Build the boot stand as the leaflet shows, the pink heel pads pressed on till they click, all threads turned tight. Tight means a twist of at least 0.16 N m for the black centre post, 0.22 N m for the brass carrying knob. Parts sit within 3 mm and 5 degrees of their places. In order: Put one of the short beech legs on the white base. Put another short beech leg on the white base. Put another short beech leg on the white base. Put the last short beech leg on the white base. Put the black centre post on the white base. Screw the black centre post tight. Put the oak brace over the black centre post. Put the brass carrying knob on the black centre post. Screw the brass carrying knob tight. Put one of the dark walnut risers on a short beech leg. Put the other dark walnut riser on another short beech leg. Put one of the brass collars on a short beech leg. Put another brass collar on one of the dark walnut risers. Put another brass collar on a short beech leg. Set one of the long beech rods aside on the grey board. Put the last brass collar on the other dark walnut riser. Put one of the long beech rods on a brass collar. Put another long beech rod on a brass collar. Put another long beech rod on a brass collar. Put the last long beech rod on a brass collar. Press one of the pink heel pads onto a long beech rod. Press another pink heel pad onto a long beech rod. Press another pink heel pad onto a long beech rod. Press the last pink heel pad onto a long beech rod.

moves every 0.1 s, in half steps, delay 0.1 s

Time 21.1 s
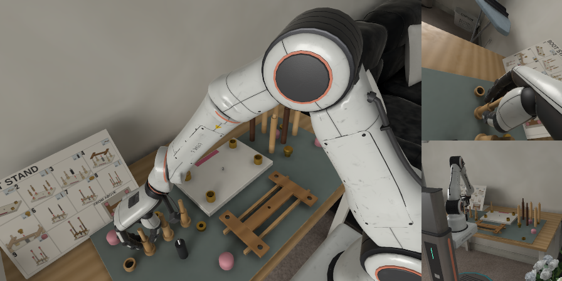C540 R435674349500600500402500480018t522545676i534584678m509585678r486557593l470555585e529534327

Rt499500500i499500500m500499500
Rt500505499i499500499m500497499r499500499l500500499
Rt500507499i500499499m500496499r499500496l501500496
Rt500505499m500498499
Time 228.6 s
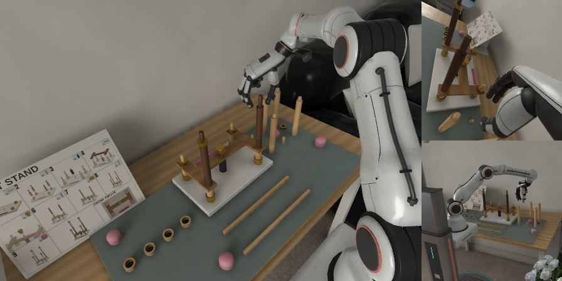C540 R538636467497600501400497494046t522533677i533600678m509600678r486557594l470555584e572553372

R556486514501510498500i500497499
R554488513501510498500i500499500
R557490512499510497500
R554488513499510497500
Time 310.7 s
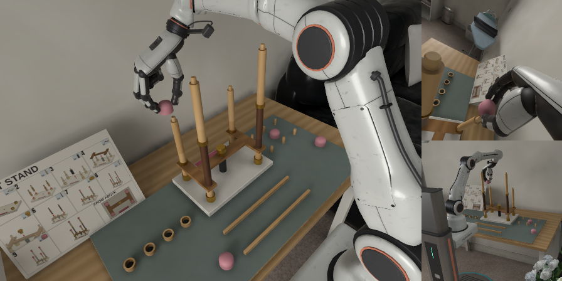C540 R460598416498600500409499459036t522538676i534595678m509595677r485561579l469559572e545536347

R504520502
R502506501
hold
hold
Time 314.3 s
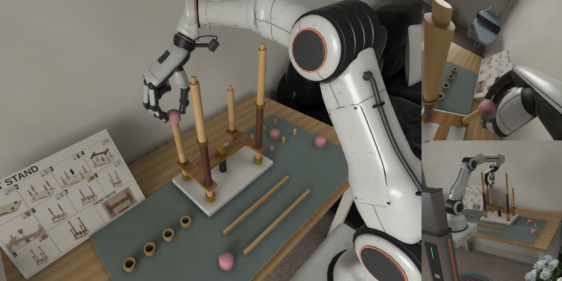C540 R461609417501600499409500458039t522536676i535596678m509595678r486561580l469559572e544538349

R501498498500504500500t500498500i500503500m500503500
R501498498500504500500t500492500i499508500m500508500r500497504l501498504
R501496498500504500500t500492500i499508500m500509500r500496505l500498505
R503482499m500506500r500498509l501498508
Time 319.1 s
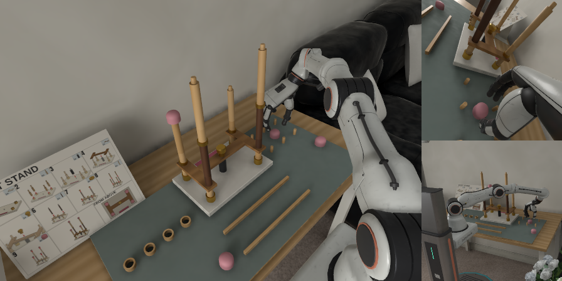C540 R556675478499600501404500474057t522527676i534606678m509605678r486557594l470555585e579591390

hold
R497496496
hold
hold
hold
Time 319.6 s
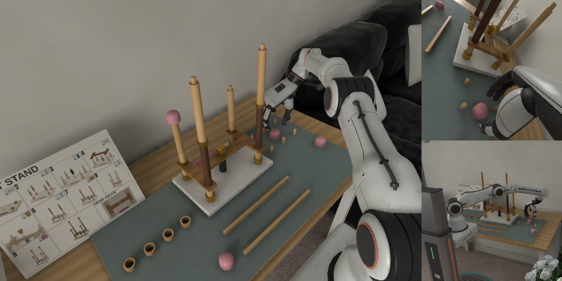C540 R556675478499600501404500474057t522527676i534606678m509605678r486557594l470555585e579591390

R500508496499500497500t500505500i500495500m500495500
R499518493
R498530492498500499500i500495500m500495500
R498532495t499504500i500495500m500495500
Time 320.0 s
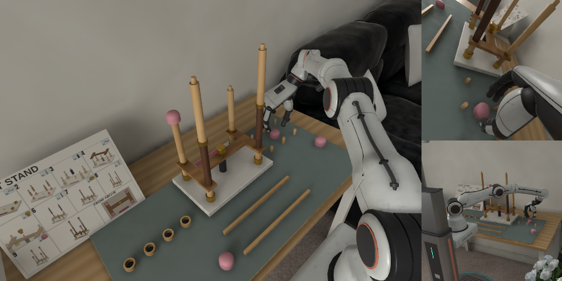C540 R556678478501600500404501474049t522531676i534601678m509601678r486557594l470555585e579592391

R499530497i500495500
R501520498t500504500i500495500m500495500
R501510498t500504500i500495500m500495500
R501500498500504500500t500504500i500495500m500495500
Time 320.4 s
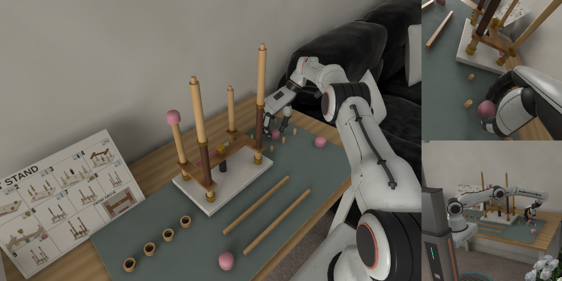C540 R556684477501600499404500474039t521535677i534596678m509595678r486557594l470555585e579595391

R499498497t500502500i500499500m500499500
R499498497502504501500t501509498i499497499m500497499r500501497l500501497
R499500497502504501500t502517496i499494498m500495497r500500496l501500496
R501496498501504498500t502518496i499493498m500493497r500500496l501501496
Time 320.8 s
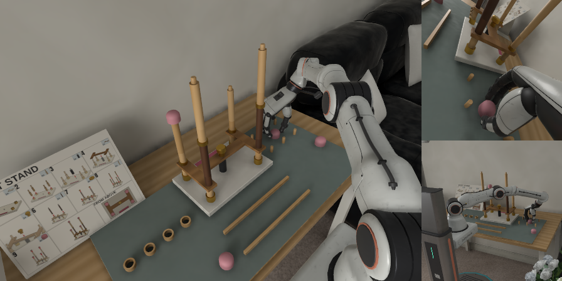C540 R556684477500600499403500476038t521535677i534594678m509594678r486557593l470555584e579594391

R499482497t501518496i499491498m500491497r500500496l501501496
R499462497r500500496l501501496
R499438497r500501496
R501422498r500501496l500501497
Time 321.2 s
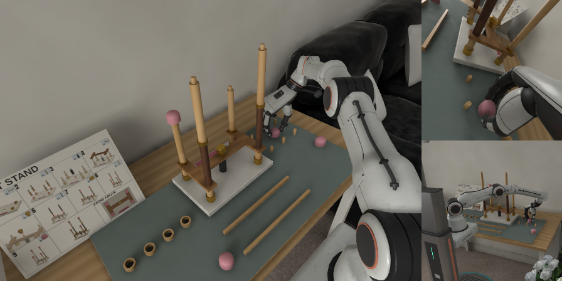C540 R556681477501600500402501478036t521537676i534594678m509594678r486557587l470557578e579590390

R499408497
R500400496t502517496r499501496l500501497
R499394497
R497392496r499501497l500501497
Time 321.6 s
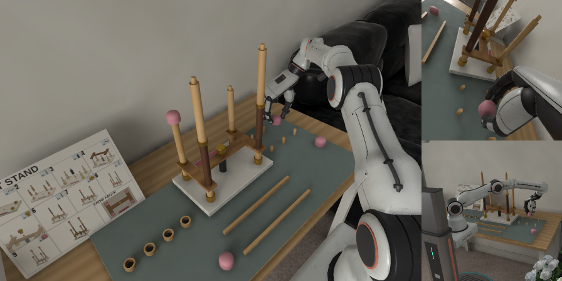C540 R556659477501600500403501478036t521537676i534594678m509594678r486558582l470558574e579579387

R490398493
R480400487r500502498l500501499
R465404481
R451410476
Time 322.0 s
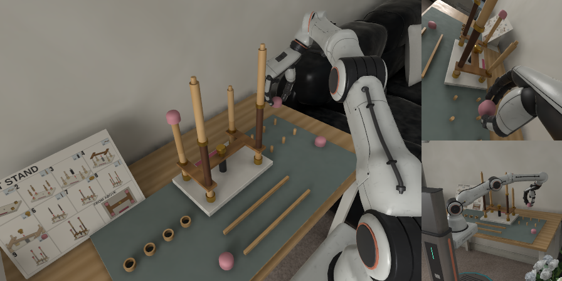C540 R553637476501600500403501478036t521537676i534594678m509594678r486560580l469559572e577573384

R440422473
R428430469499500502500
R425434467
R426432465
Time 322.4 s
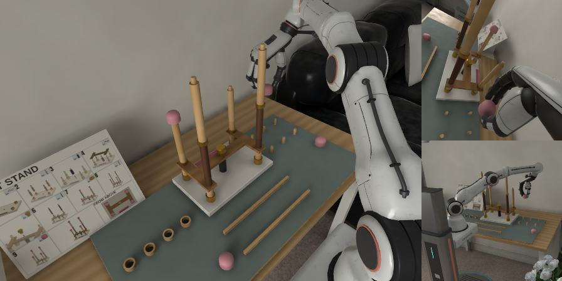C540 R541622472501600500402501478036t521537676i534594678m509594678r486560580l469559572e572565381

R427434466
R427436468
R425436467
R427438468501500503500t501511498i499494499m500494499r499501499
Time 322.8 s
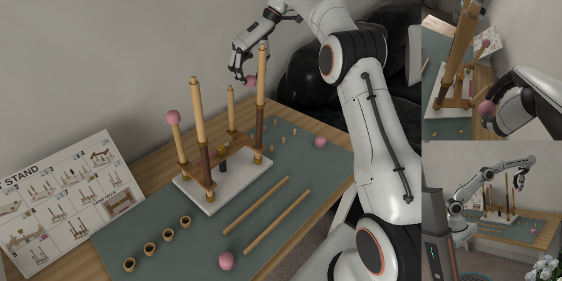C540 R522606464501600500402501478016t523550674i533587676m509587675r486560580l469559572e563556374

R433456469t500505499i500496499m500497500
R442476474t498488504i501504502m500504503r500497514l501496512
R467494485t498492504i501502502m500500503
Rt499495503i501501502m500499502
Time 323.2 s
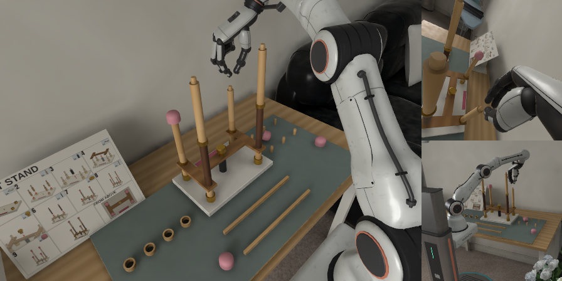C540 R509598459500600500403500478010t523553673i533584676m509585676r486559582l469558575e559552371

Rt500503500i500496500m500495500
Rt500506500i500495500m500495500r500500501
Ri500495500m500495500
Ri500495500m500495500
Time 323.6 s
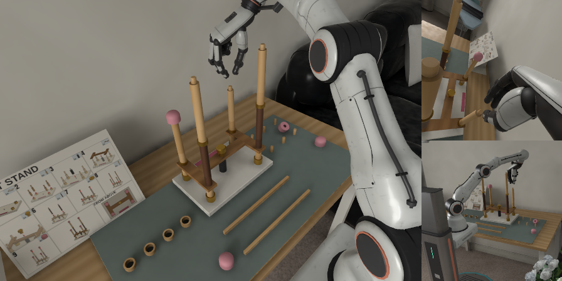C540 R508598458500600500403500478012t522550676i534583678m509582678r486557593l470555584e559552370

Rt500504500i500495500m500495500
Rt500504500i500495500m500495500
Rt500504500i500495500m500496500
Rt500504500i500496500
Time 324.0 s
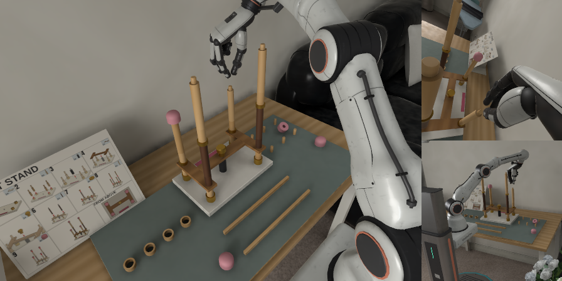C540 R508598458500600500403500478000t522555677i534576678m509575678r486557594l470555584e559552370

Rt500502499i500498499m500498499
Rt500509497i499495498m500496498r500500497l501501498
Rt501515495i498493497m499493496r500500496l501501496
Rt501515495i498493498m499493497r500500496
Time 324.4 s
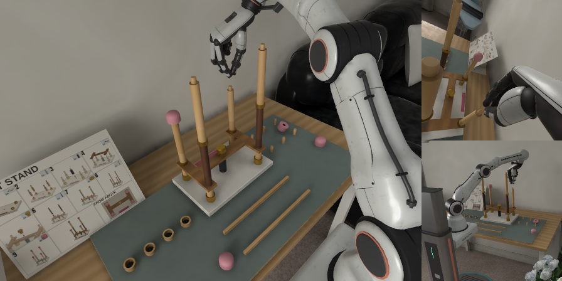C540 R508598458500600500402500478000t522559676i534573677m509572677r486557592l470556583e559552370

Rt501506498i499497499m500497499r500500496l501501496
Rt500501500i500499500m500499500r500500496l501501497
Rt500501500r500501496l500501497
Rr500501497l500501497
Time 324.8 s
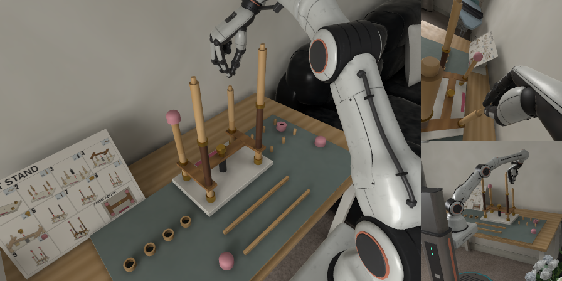C540 R508598458500600500402500478000t521559676i534573678m509572678r486557587l470557578e559552370

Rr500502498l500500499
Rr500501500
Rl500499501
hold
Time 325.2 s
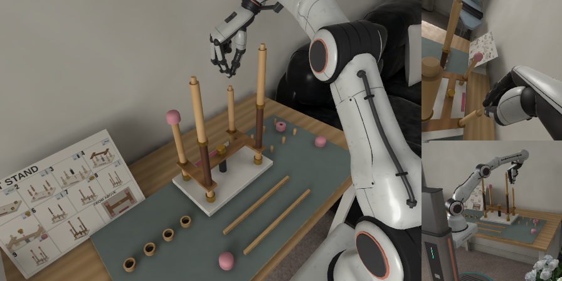C540 R508598458500600500402500478000t521559676i534573678m509572678r486559585l470557577e559552370

hold
Rt500498500i500505501m500498498
Rt499480504i501522505m498488485r500500501l501500501
Rt499460505i498543505m498481459r500500503l501500502
Rt499442500i491554500m501489440r500498505
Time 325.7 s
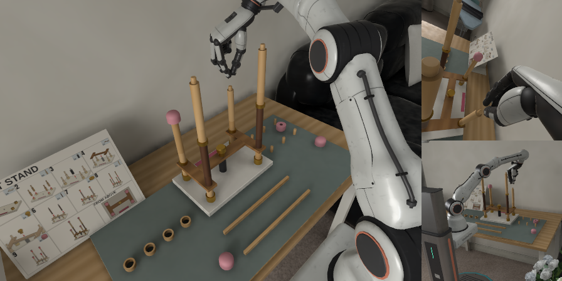C540 R508598458500600500402500478008t521547679i535588682m507563667r486559586l470557578e559552370

Rt501449496i488549494m501501452r500497505l500500504
Rt501465494i491531493m501506476r500498504l499500504
Ri496515495r500500503l500500502
Rm500503495l500500502
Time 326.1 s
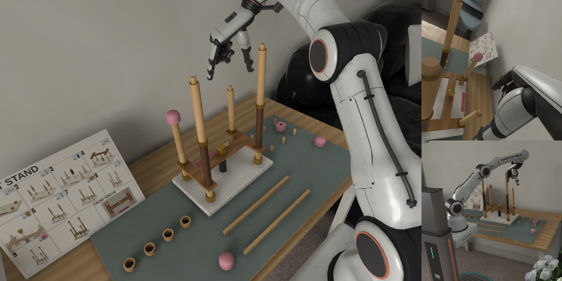C540 R508598458500600500402500478093t521487676i523645677m508559610r486556592l469557582e559552370

Ri499502500r500501502
Ri499499501m500502497l501499501
R501490498t500509501i499486502l501499501
R503474499500504500500t500515502i500482502
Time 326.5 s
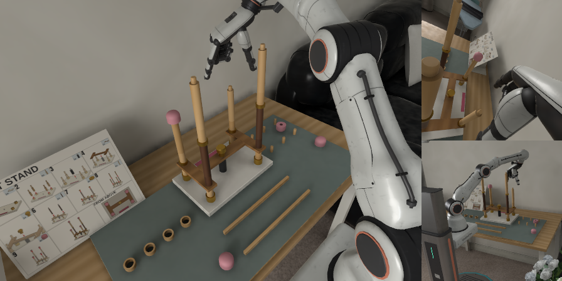C540 R508598458500600500402500478100t521484675i522648676m508562606r486557594l469556584e559552370

R512472502500512504500t500515501i500490501
R526490507498524508500t500511500i500494500
R536514513499532511500t500510500i500490500
R537534515498534512500t500511500
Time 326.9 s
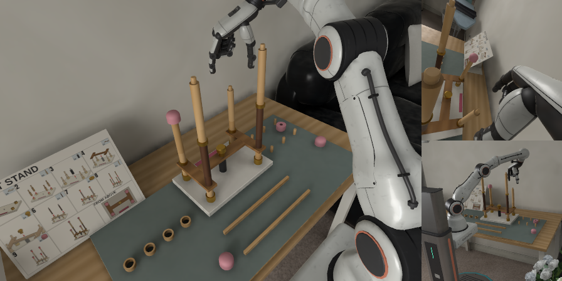C540 R511595460496600499401496490072t522503677i521630678m509562605r486557594l470556584e563547366

R540544514498536512500t500511500i500490500
R538548513500536513500t500510500i500489500
R538546513500536513500t500509500i500489500
R538546513501538512500t500509500i500490500
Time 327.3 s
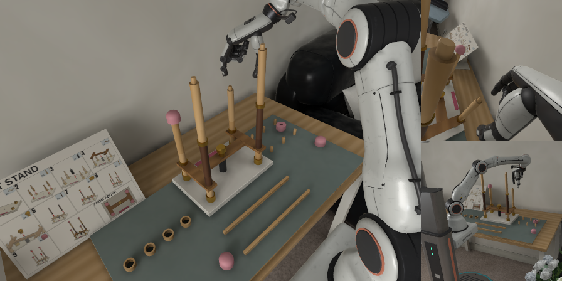C540 R518603463487599499402488514054t522515677i521617678m509562605r486557594l470556584e568541361

R538548513501538512500t500508500i500495500
R539548512501536512500t500500499r499500499
R541548513498536512500t500505499i500491499m500500498r499500497l500500498
R536546513496536512500t500502500i500498500m501500500r499500500l500500501
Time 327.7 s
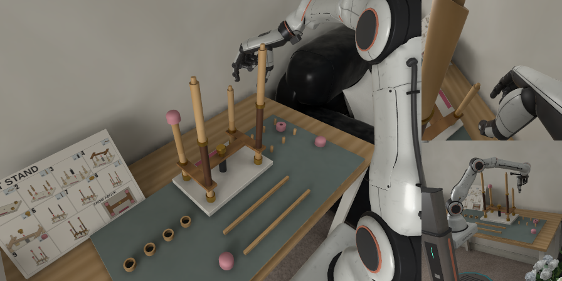C540 R527615467477597502413478544041t522523676i522608678m509562605r486557594l470556584e573537355

R538548513496536512500t500506500i500495499m500500499r500500499l501500500
R538548513496536512500t500500501i500503500m500500501r500500501l500500501
R538548513495536513500t500499500
R536548513493536512500m500500501l500500501
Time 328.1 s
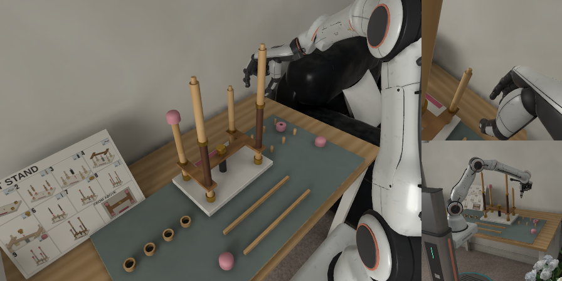C540 R534624471469595504428474564034t522528677i522604678m509562604r486557593l470556584e575536354

R538548513492534511500
R535548514492534511500
R538548513492534511500
R536548513491534513500
